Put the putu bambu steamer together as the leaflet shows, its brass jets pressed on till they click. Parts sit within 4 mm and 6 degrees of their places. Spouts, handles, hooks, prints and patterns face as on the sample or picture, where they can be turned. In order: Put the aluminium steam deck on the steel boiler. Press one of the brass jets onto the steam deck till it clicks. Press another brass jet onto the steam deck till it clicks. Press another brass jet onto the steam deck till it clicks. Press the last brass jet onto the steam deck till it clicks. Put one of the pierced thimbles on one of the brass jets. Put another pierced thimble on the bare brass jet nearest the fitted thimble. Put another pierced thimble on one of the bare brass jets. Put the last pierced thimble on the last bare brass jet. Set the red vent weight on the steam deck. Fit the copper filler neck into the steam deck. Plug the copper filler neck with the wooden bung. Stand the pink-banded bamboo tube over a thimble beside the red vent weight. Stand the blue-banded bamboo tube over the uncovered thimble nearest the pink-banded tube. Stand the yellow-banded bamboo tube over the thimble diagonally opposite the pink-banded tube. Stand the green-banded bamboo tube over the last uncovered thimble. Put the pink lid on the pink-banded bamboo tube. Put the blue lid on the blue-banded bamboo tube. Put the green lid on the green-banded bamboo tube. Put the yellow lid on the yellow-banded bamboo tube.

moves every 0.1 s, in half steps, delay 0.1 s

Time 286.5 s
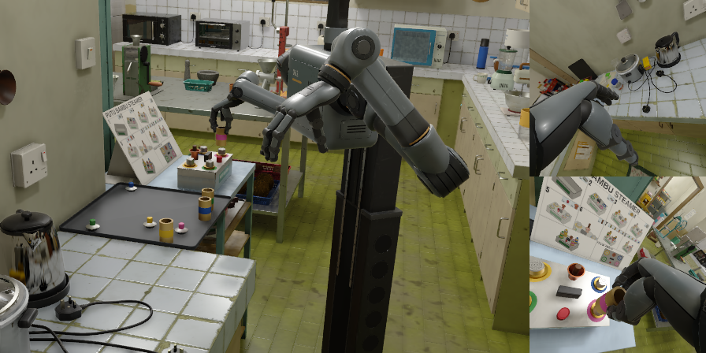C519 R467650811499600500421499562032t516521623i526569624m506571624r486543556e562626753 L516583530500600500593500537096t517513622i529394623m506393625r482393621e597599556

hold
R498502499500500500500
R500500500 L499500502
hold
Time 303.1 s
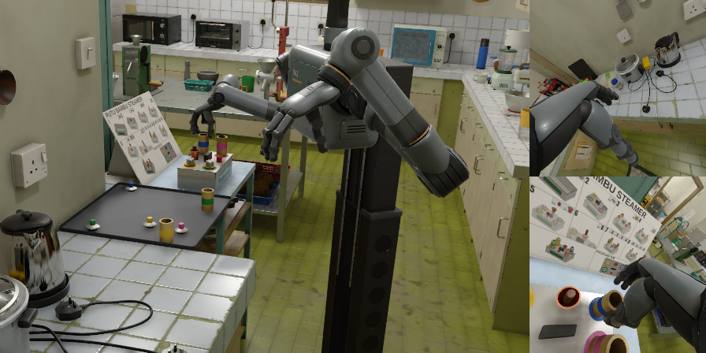C519 R448653814498600500421498562056t516510623i527582625m506583625r487540566e548627763 L516583530500600500593500537096t517513622i529394623m506393625r482393621e597599556

R437484425500476500500
R449494406500472500500
R460498400500472500500
R467500399500472500500 L501500498
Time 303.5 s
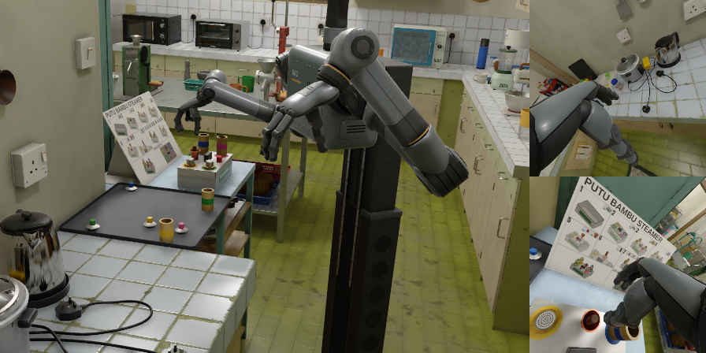C519 R435649800498600500412498548056t516510623i527582625m506583625r487540566e541628765 L515583530500600500593500537096t517513622i529394623m506393625r482393621e597599556

R473504397500470500500 L500500500
R475508396498470499500
R478510395498470499500
R480508395499472502500
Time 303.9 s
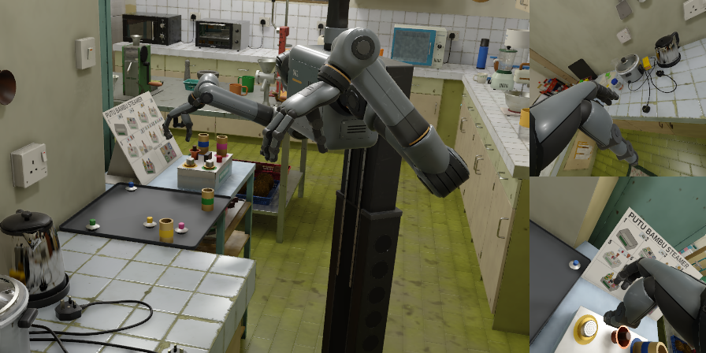C519 R429650777498600500404498528056t516510623i527582625m506583625r487540566e539630763 L516583530500600500593500537096t517513622i529394623m506393625r482393621e597599556

R482508394499472502500
R485510393498470499500
R486512392498470499500
R487512394500472500500
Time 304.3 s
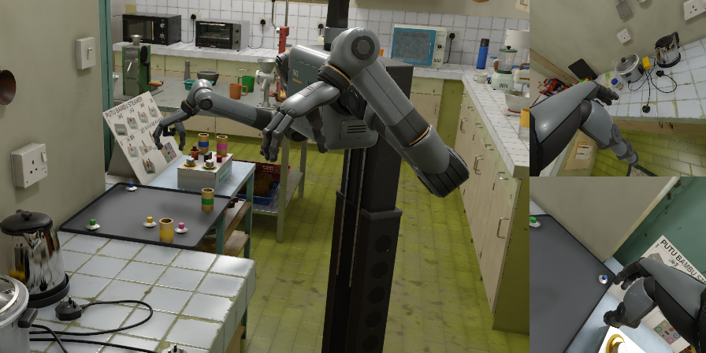C519 R426652753498600500400498506056t516510623i527582625m506583625r487540566e536631762 L516583530500600500593500537096t517513622i529394623m506393625r482393621e597599556

R489512395500472500500
R490512396500470500500
R494514393498470499500
R496516394498472499500
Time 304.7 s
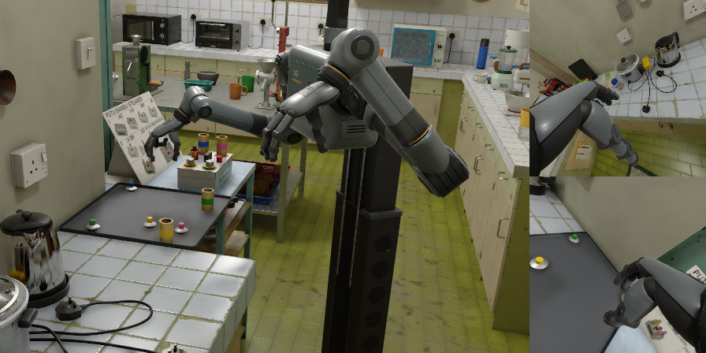C519 R423654730498600500401498484056t516510623i527582625m506583625r487540566e530633760 L515583530500600500593500537096t517513622i529394623m506393625r482393621e597599556

R498516394500472500500
R498516394499472502500
R499516395497472501500
R504518395498472499500
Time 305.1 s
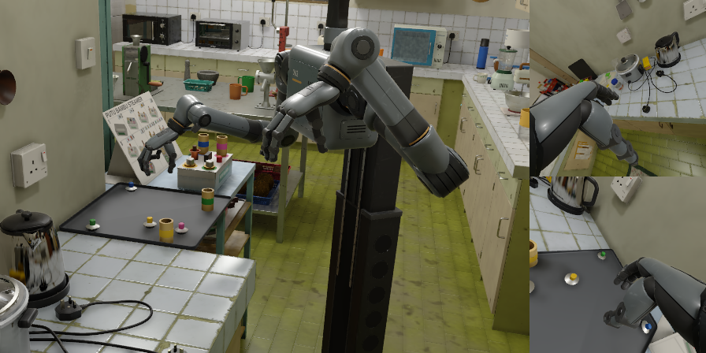C519 R422658707498600500407498464056t516510623i527582625m506583625r487540566e522636756 L515583530500600500593500537096t517513622i529394623m506393625r482393621e597599556

R506520394500472500500
R510522395500474500500
R515522395498474499500
R519522399498474499500
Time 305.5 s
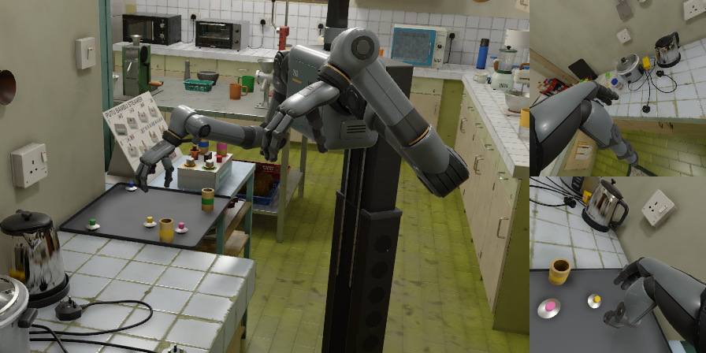C519 R424662683499600500416499445056t516510623i527582625m506583625r487540566e513638750 L515583530500600500593500537096t517513622i529394623m506393625r482393621e597599556

R526524404500476500500
R529524417499480502500
R531522439497484501500
R530518461498490499500
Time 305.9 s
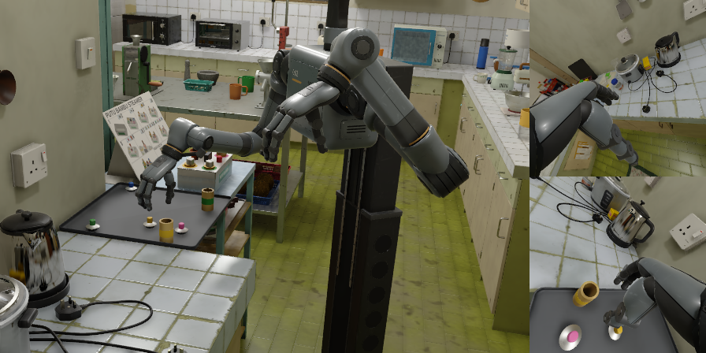C519 R429668663498600500427499431056t516510623i527582625m506583625r487540566e508640742 L515583530500600500593500537096t517513622i529394623m506393625r482393621e597599556

R526514476
R519510486500498500500
R514508493
R507504499
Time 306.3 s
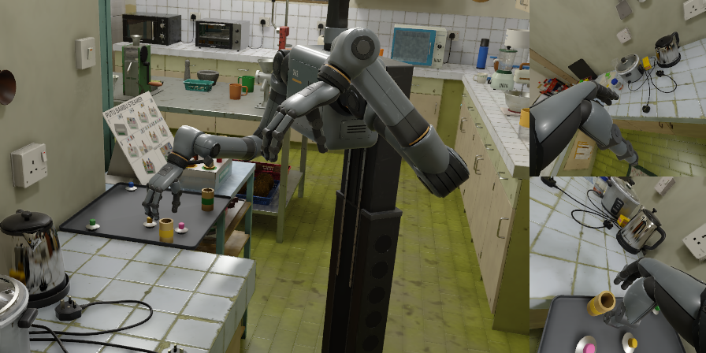C519 R435671656499600499431499428056t516510623i527582625m506583625r487540566e509641740 L516583530500600500593500537096t517513622i529394623m506393625r482393621e597599556

hold
R502500501
hold
hold
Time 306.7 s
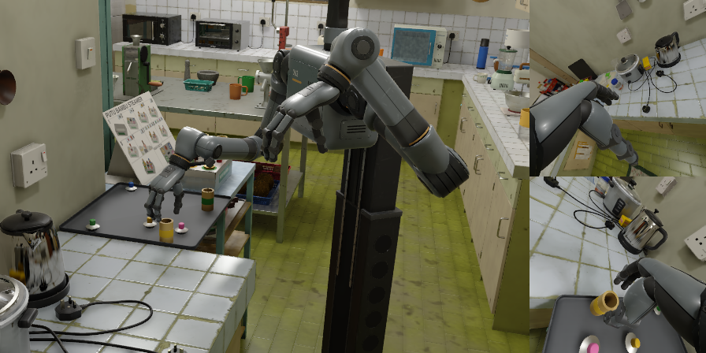C519 R436672656499600499431499428056t516510623i527582625m506583625r487540566e510641741 L515583530500600500593500537096t517513622i529394623m506393625r482393621e597599556

hold
R501516498498500499500t500505500i500495500m500495500
R501532498
R500536500t500505500m500495500
R502532501t500504500i499495500m500495500
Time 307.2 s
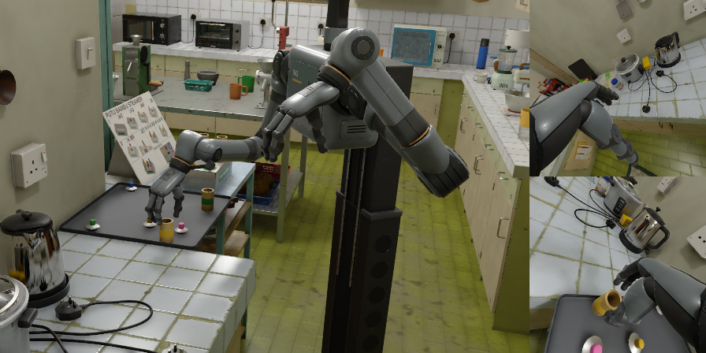C519 R436675655499600498431498428049t517514624i526579625m506580625r487540566e511641740 L516583530500600500593500537096t517513622i529394623m506393625r482393621e597599556

R502520501t500504500i500495500m500495500
Rt500504500i499494500m500495500
Rt500504500i499494500m500495500
Rt500504500i499494500m500495500
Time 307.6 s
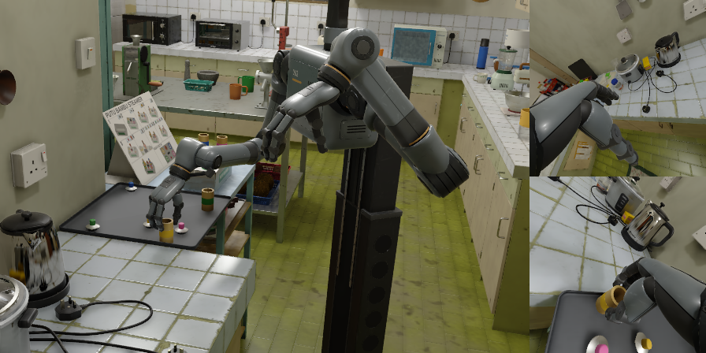C519 R436679656499600498431498428039t517518624i526573625m506574625r487540566e512641740 L515583530500600500593500537096t517513622i529394623m506393625r482393621e597599556

Rt500499500i499494500m500495500
Rt501503499i500498499m500499499
Rt501511498i500496498m500497498r500500498
R497498501t502520496i500494498m500495498r500500497
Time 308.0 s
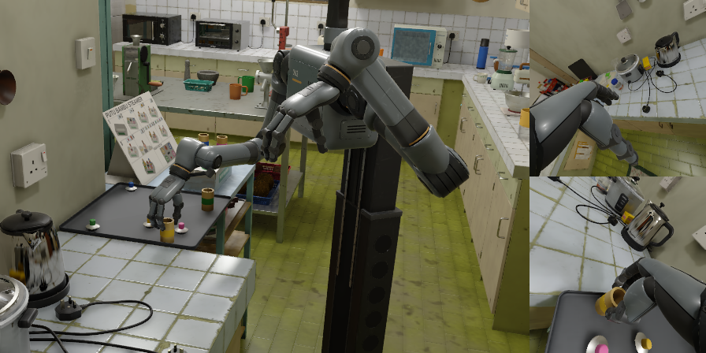C519 R436679656499600498431498428035t516517624i525569625m506570625r487540566e512641740 L515583530500600500593500537096t517513622i529394623m506393625r482393621e597599556

R488486508t501520496i499492498m500493498
R477474518500502500500i499490498m500492498r500500497
R466464544500508500500m500491498r500500497
R461460570500512500500m500491497
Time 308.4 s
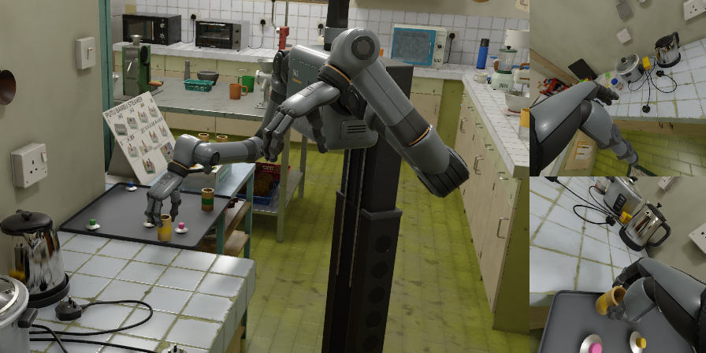C519 R434677657499600498431498428033t516521623i526570624m506571624r487540563e510641741 L516583530500600500593500537096t517513622i529394623m506393625r482393621e597599556

R466460590500514500500r500500497
R475462598500516500500
R482464603500518500500
R487468606501520498500t503518496r500501498
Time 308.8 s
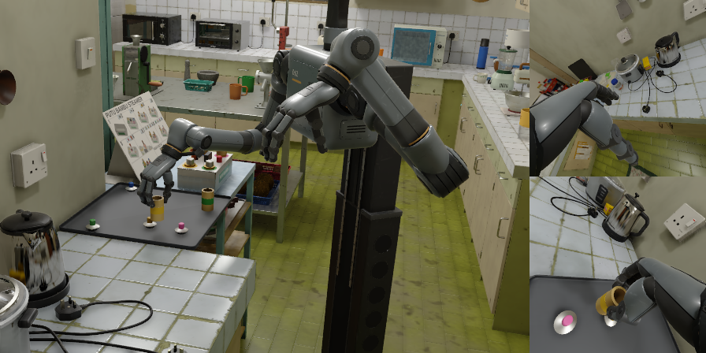C519 R426668675499600498424498436032t516521623i526569625m506570624r487540560e511638750 L515583530500600500593500537096t517513622i529394623m506393625r482393621e597599556

R492470605503520499500
R492472603502520501500
R496472605500520500500r500501498
R500472607500520500500
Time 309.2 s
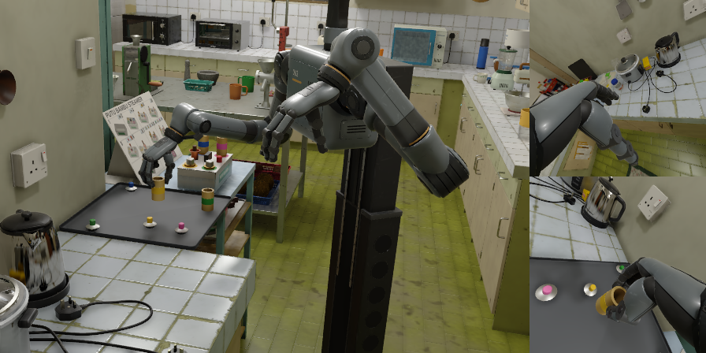C519 R424661698499600499415498448032t517521623i526569625m506570624r487541558e518634759 L515583530500600500593500537096t517513622i529394623m506393625r482393621e597599556

R502474607502520501500
R504476608503520499500
R505478609501520498500e539484517
R508480608500520500500
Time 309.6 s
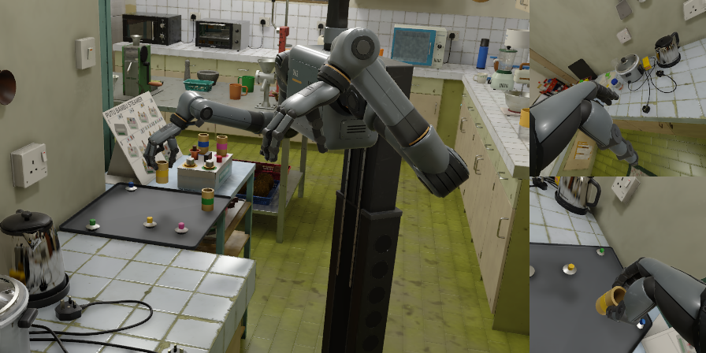C519 R424655722499600499408498461032t517521623i526569625m506570624r487542556e527629766 L516583530500600500593500537096t517513622i529394623m506393625r482393621e597599556

R512480610502522501500
R515480607502520501500
R520482606500520500500
R523486608500522500500
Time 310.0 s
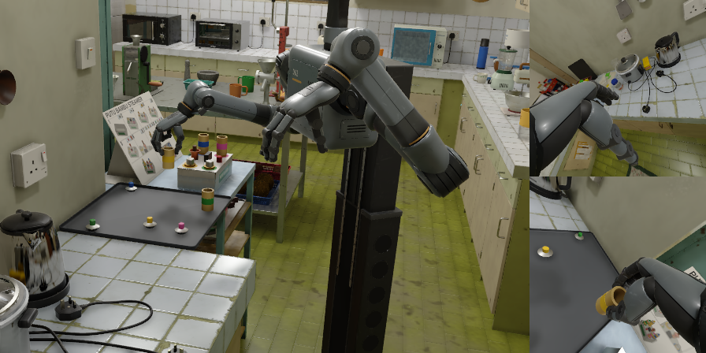C519 R426651746498600499403498476032t517521623i526569625m506570624r487542556e536626769 L515583530500600500593500537096t517513622i529394623m506393625r482393621e597599556

R528490606503522499500
R534494597503520499500
R538500578500516500500
R538506553500512500500
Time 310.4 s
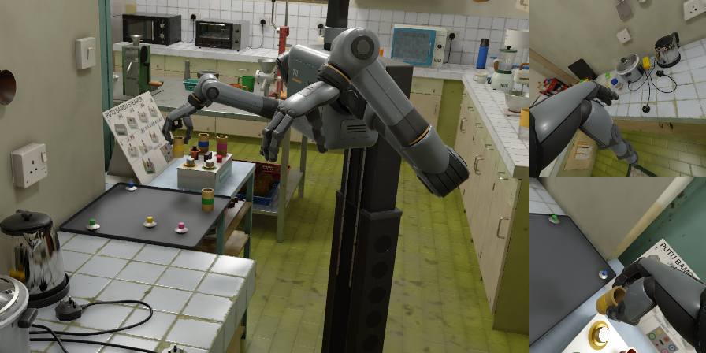C519 R432649768498600500400498491032t517521623i526569625m506570624r487542556e544622770 L515583530500600500593500537096t517513622i529394623m506393625r482393621e597599556

R533508529
R526508511500504500500 L501500498
R516508503
R511506500
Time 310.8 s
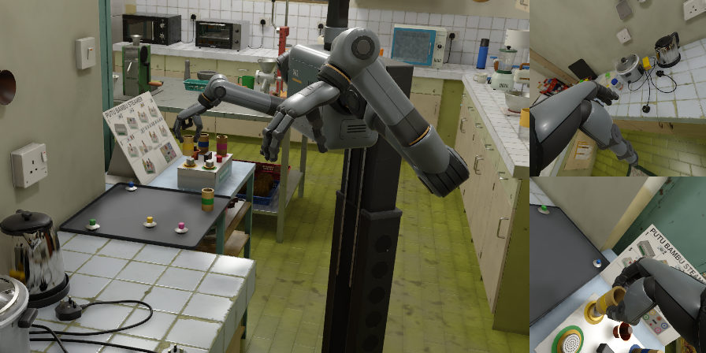C519 R440650776498600499400498497032t517521623i526569625m506570624r487542556e551621768 L516583530500600500593500537096t517513622i529394623m506393625r482393621e597599556

R505504498
hold
hold
R500500500
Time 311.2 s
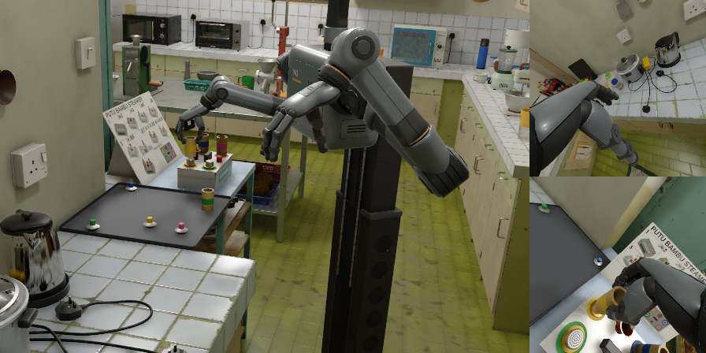C519 R441651776498600499400498498032t517521623i526569625m506570624r487542556e553621767 L516583530500600500593500537096t517513622i529394623m506393625r482393621e597599556

hold
L499500502
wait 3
R500502500
R500506500
R500510500
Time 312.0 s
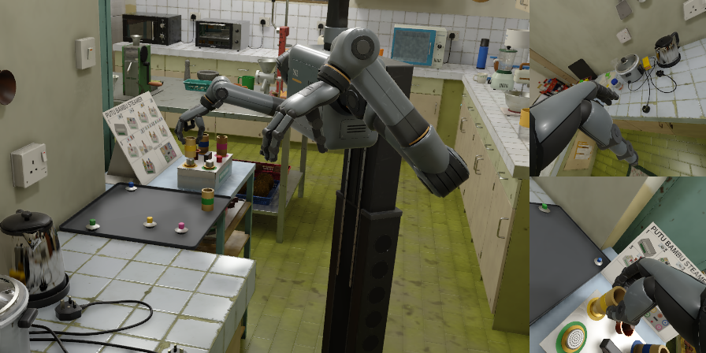C519 R441652776498600500400498498032t517521623i526569625m506570624r487542556e553621767 L515583530500600500593500537096t517513622i529394623m506393625r482393621e597599556

R500512500
R501512498
R500512500
R500512500
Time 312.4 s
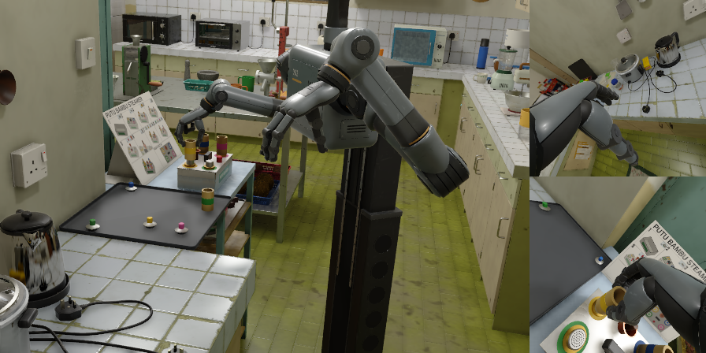C519 R441654776498600499400498498032t517521623i526569625m506570624r487542556e553622766 L515583530500600500593500537096t517513622i529394623m506393625r482393621e597599556

R498510499
R498510499
R500512500
R500512500
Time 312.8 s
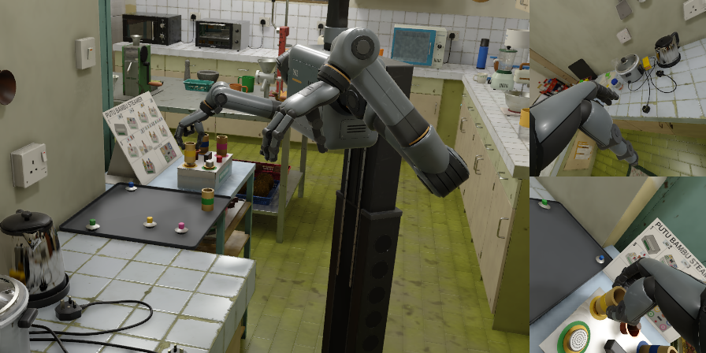C519 R441657776498600499400498498032t517521623i526569625m506570624r487542556e553622766 L515583530500600500593500537096t517513622i529394623m506393625r482393621e597599556

R500510500
R500508500
Rt501518496r500501500
hold
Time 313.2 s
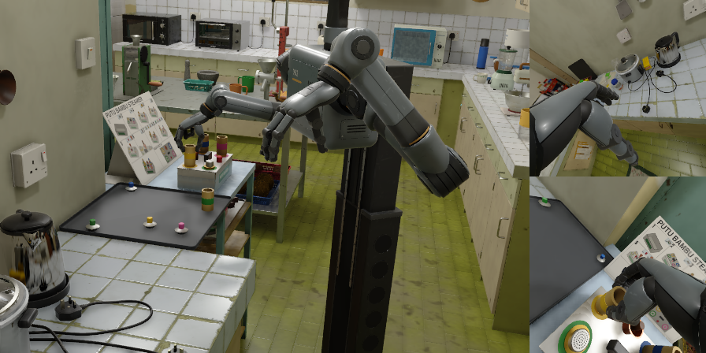C519 R441659776498600499400498498032t517521623i526569625m506570624r487542556e553623765 L516583530500600500593500537096t517513622i529394623m506393625r482393621e597599556

hold
Rt501510498i500495499m500495499
Rt501501500i500499500m500499500r500499500
Rt501499500i500501500m500501500
Rt500499500i500502500m500502500
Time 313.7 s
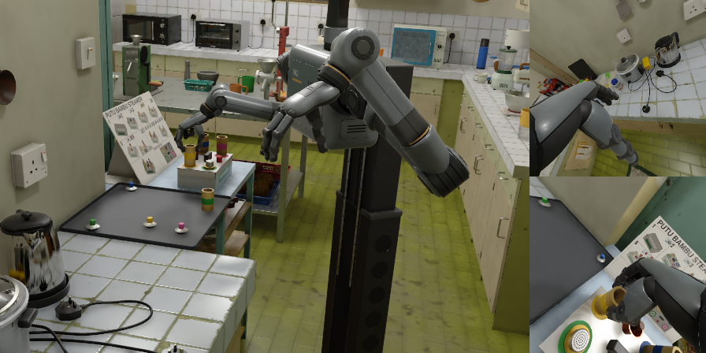C519 R441659776498600499400498498034t516519623i526570625m506571625r486543556e553623765 L516583530500600500593500537096t517513622i529394623m506393625r482393621e597599556

Rt500499500i500502500m500502500
Rt500498500i500503500m500503500
Rt500492500i501509500m500508500r500499503
Rt500491500i501511500m500510500r500499505
Rt500494500r500500507
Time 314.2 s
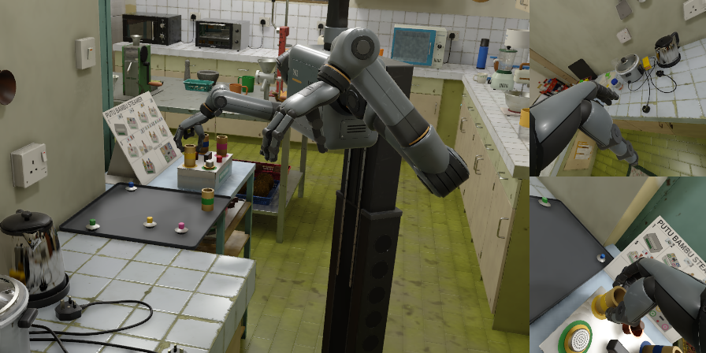C519 R441659776498600499400498498042t516516623i526574625m506575625r487542557e553623765 L515583530500600500593500537096t517513622i529394623m506393625r482393621e597599556

Rr500499506
Rr500499505
hold
R500492500r500500502
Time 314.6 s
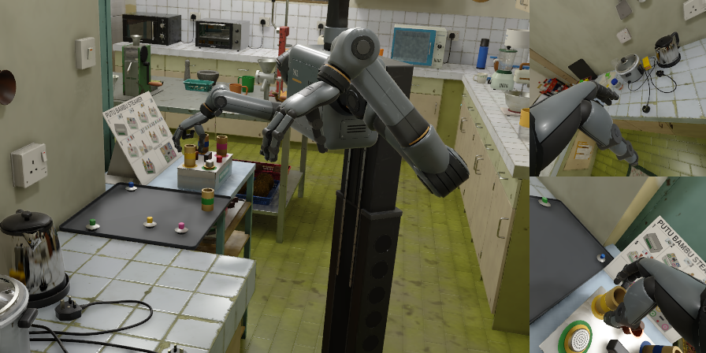C519 R441659776498600499400498498056t516510623i527583625m506583625r487540565e553623765 L516583530500600500593500537096t517513622i529394623m506393625r482393621e597599556

R500474500
R498458495503496499500
R495454482500484500500
R495468465500474500500
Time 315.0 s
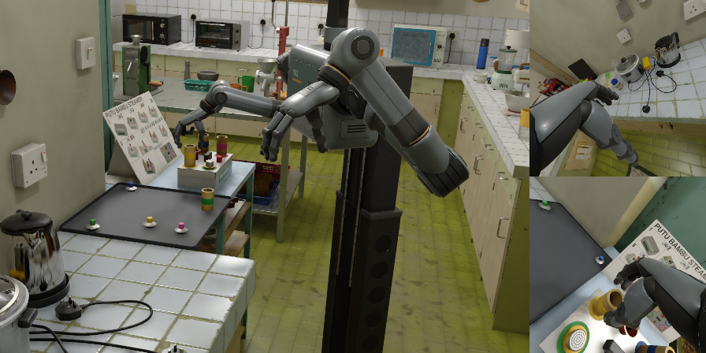C519 R440654776498600500400498497056t516510623i527583625m506583625r487540566e553622767 L515583530500600500593500537096t517513622i529394623m506393625r482393621e597599556

R504488450500468500500
R514504436500466500500
R520510433500464500500
R523516431498464499500 L501500498
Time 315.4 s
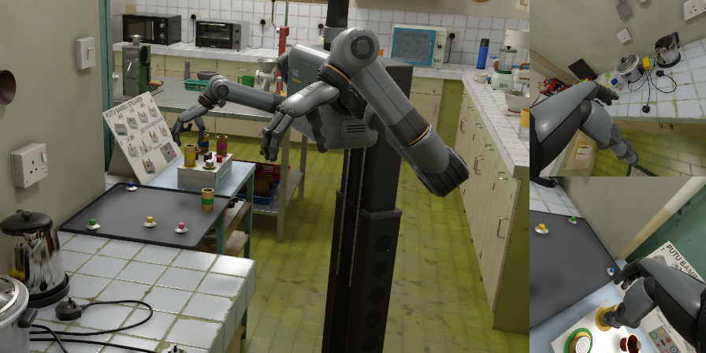C519 R441650765498600500403498474056t516510623i527583625m506583625r487540566e553619770 L515583530500600500593500537096t517513622i529394623m506393625r482393621e597599556

R524520430498464499500
R525524428500464500500
R526526429500464500500
R529528428498464499500e505500498
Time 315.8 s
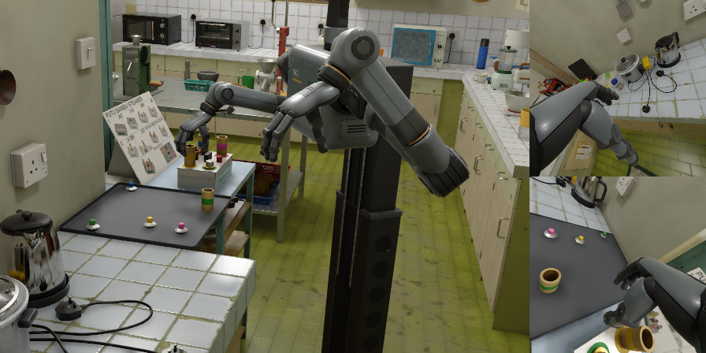C519 R447654750498600500414499449056t516510623i527583625m506583625r487540566e555617770 L516583530500600500593500537096t517513622i529394623m506393625r482393621e597599556

R532532425498464499500
R534536425500464500500
R535538430500468500500
R533538438498474499500
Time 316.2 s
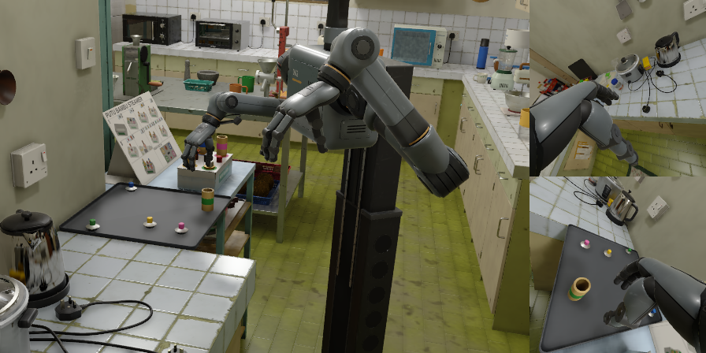C519 R454661734498600500431499428056t516510623i527583625m506583625r487540566e556617770 L515583530500600500593500537096t517513622i529394623m506393625r482393621e597599556

R526532455498480499500
R520526469500488500500
R515520480500494500500
R510516487498496499500
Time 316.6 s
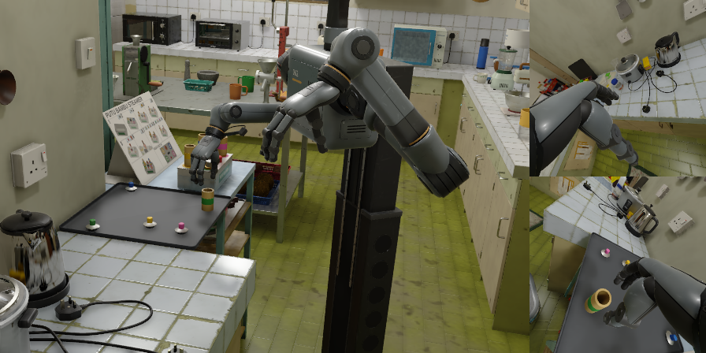C519 R460669723499600500443499418056t516510623i527583625m506583625r487540566e557616769 L515583530500600500593500537096t517513622i529394623m506393625r482393621e597599556

R508510492
R503506497500500500500
hold
hold
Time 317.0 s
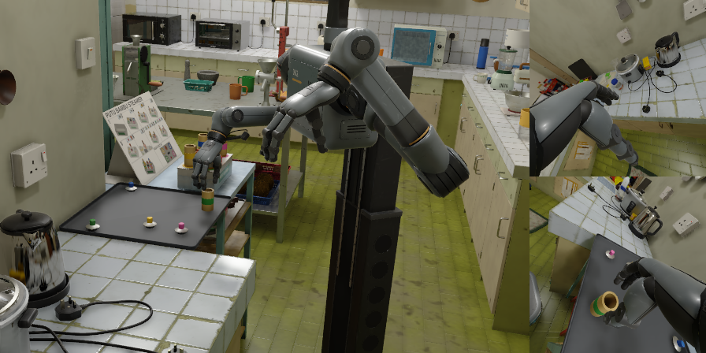C519 R461671721499600499444499417056t516510623i527583625m506583625r487540566e558617769 L515583530500600500593500537096t517513622i529394623m506393625r482393621e597599556

R500500500
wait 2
R500518500t500503500i500498500m500498500
R500534500t500506500i500495500m500495500
R500538500
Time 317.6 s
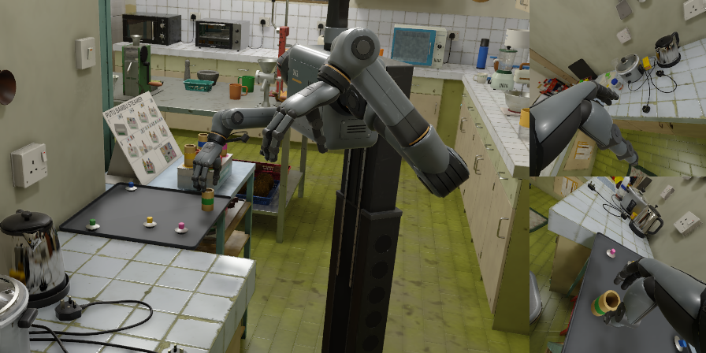C519 R461674721499600499444499417054t516511623i527582625m506582625r487540566e558617769 L516583530500600500593500537096t517513622i529394623m506393625r482393621e597599556

R500532500t500505500i500495500m500495500
R500520500t500504500i500495500m500495500
Rt500504500i500495500m500495500
Ri500495500m500495500
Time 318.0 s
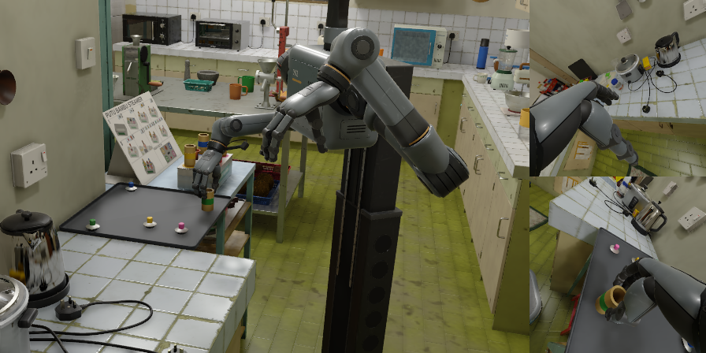C519 R461679721499600499444499417042t516517623i526575625m506576625r487540566e557618768 L515583530500600500593500537096t517513622i529394623m506393625r482393621e597599556

Rt500504500i499495500m500495500
R500500500i499495500m500495500
Rt500499500i499494500m500499500
Rt501506499i500497499m500497499
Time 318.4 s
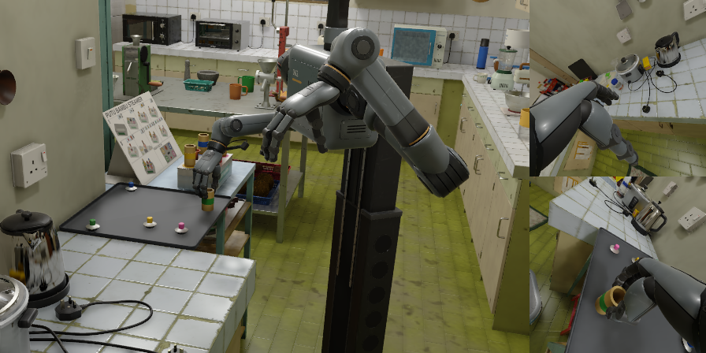C519 R461679721499600499444499417035t516519624i526571625m506571625r487540566e557618768 L515583530500600500593500537096t517513622i529394623m506393625r482393621e597599556

R499498502t501514498i500495499m500495498r500500497
R495484507t502518497i500495499m500493498
R487468516t501513498i500495499m500495498r500500497e493498506
R479452534500504500500t501513497i499493498m500493498r500500497
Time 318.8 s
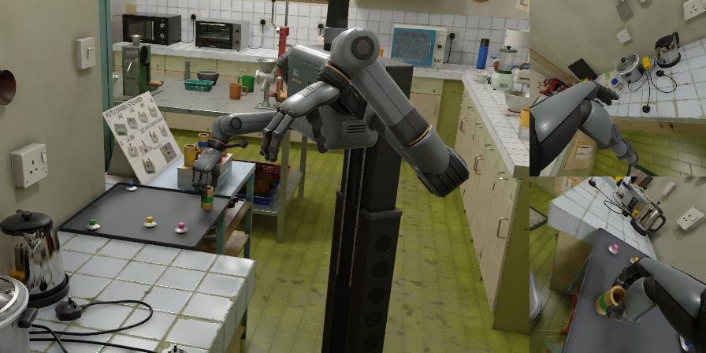C519 R460677722499600499444499417033t517521623i526570625m506571625r487540564e557618768 L515583530500600500593500537096t517513622i529394623m506393625r482393621e597599556

R470438555500508500500r500500497
R473432569500514500500t501514497i499492498m500492498
R477434575500518500500r500500497
R481434579500518500500
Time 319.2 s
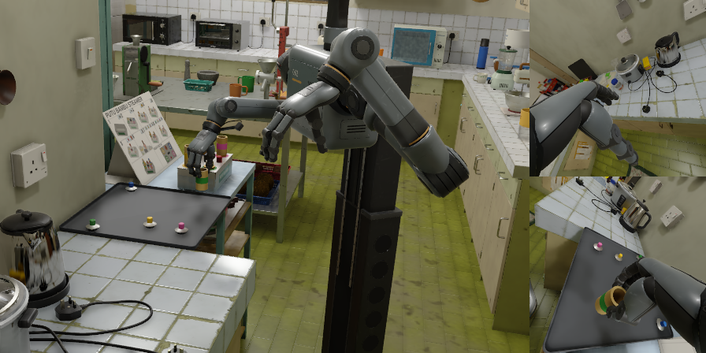C519 R455664735498600499438499422033t516520623i526570625m506570625r487540561e556615771 L515583530500600500593500537096t517513622i529394623m506393625r482393621e597599556

R484434582500520500500t502516497r500501497
R490440585501522498500t502517497m500492498
R493442588501526498500t502518496i499491498m500491497
R498444591500528500500t502519496r500501499
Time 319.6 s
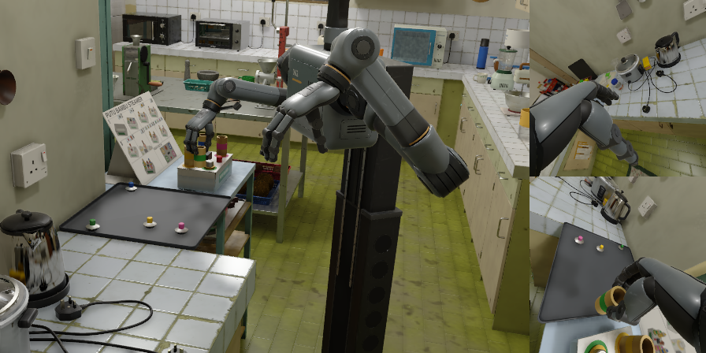C519 R452650753499600500426499432033t516521623i526570625m506570625r487541558e556611774 L515583530500600500593500537096t517513622i529394623m506393625r482393621e597599556

R504452587500528500500m500490497
R513466575500526500500r500501499
R520482559500524500500
R522498535502518501500
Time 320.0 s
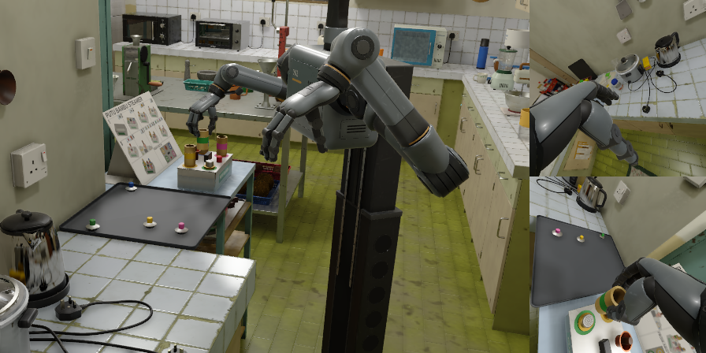C519 R453641770498600499414498449033t516521623i526570625m506570625r486542557e559609774 L515583530500600500593500537096t517513622i529394623m506393625r482393621e597599556

R522512516502512501500e523508477
R520528498e517526466
R518538488501502498500e513536460 L500500500
R511538490e506528470
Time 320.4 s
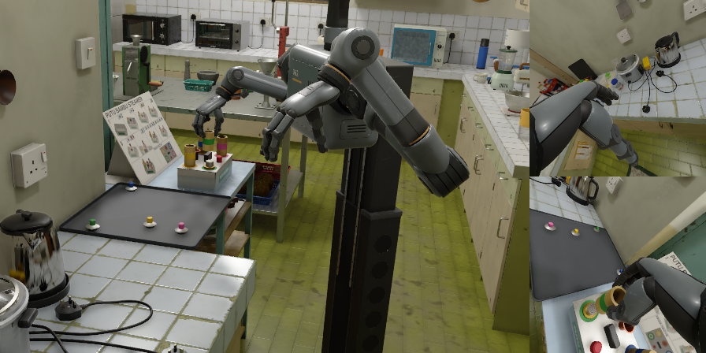C519 R458645773498600500410498456033t516521623i526570625m506570625r486542556e564611769 L516583530500600500593500537096t517513622i529394623m506393625r482393621e597599556

R503532497
R500522500
R500514500
R502506501
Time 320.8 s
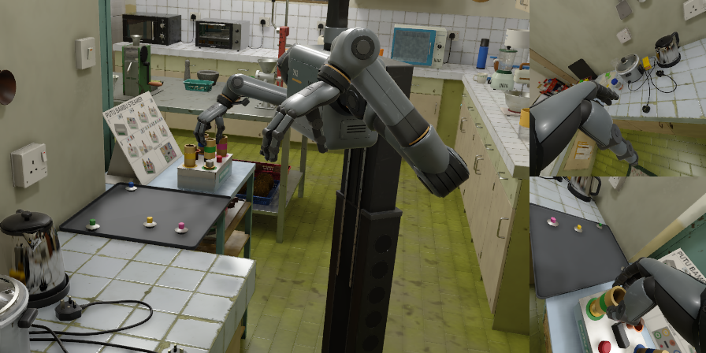C519 R459651772499600500410499456033t516521623i526570625m506570625r486542556e565615765 L516583530500600500593500537096t517513622i529394623m506393625r482393621e597599556

hold
R500500500
hold
hold
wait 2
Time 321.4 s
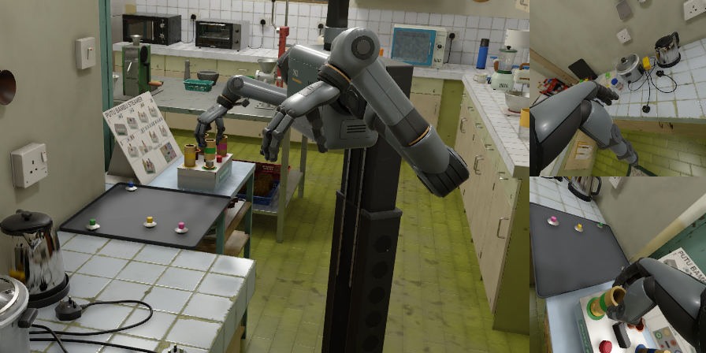C519 R459651772499600500410499456033t516521623i526570625m506570625r486542556e565616764 L516583530500600500593500537096t517513622i529394623m506393625r482393621e597599556

R500502500
R501506498501500503500
R501510498503500503500
R500510500
R500510500
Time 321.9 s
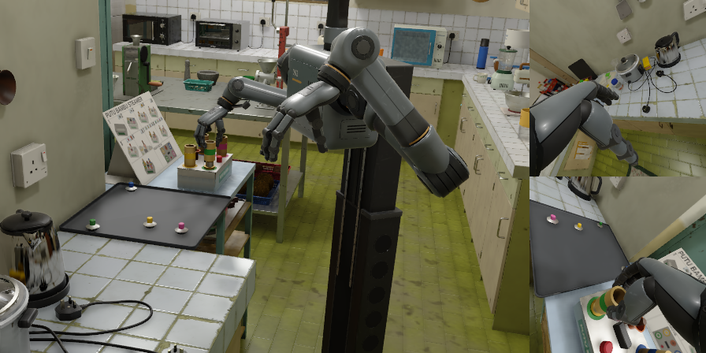C519 R459653772497600501410498456033t516521623i526570625m506570625r486542556e566616763 L516583530500600500593500537096t517513622i529394623m506393625r482393621e597599556

R500512500
R500512500
R500512500
R498512499
